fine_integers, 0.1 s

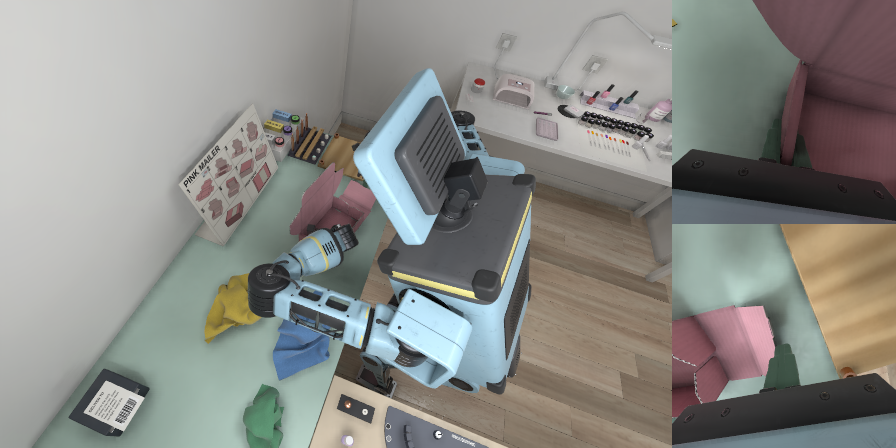R 437 -315 54, -1 6 -100, -3 -100 -6, 0. L 451 32 19, 51 -2 -86, -2 -100 1, 9. Base. Camera 145 529 1037, 24 -51 -82, -85 -52 8
43681,-31494,5420,-30833,387,140,0,45118,3208,1877,30176,-343,8316,911,0,0,0

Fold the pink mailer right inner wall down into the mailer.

44309,-29294,6296,-29347,358,115,0,45370,3253,933,30017,-397,8777,635,2,13,4
